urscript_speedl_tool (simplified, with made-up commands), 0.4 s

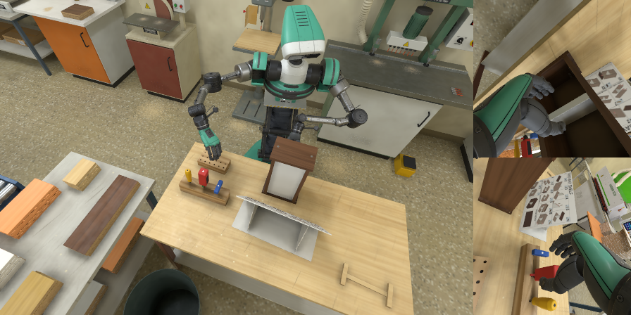R -94 929 730, -12 98 -14, 71 -1 -70, 57, tips 15 11 124, 21 83 125, 4 83 125, -12 83 122, -28 85 110. L 338 1038 800, -33 0 -95, 0 -100 0, 66, tips 15 -8 124, 21 -88 125, 4 -90 125, -13 -88 121, -28 -95 107. Base. Camera 1209, 2 80 60, 100 -3 0

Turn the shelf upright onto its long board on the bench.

right: speedl(in_tool([0.000, 0.000, 0.000, 0.00, 0.00, 0.00]), a=5)
right: rq_move(104)
right: set_thumb([0.000, 0.000, 0.000])
right: set_index([0.000, 0.000, 0.000])
right: set_middle([0.000, 0.000, 0.000])
right: set_ring([0.000, 0.000, 0.000])
right: set_little([0.000, 0.000, 0.000])
left: speedl(in_tool([0.004, 0.001, 0.020, 0.00, 0.00, 0.00]), a=5)
left: rq_move(125)
left: set_thumb([0.000, -0.005, 0.000])
left: set_index([0.000, 0.014, 0.001])
left: set_middle([0.001, 0.014, 0.001])
left: set_ring([0.000, 0.013, 0.000])
left: set_little([0.000, 0.023, 0.003])
set_base([0.000, 0.000, 0.000])
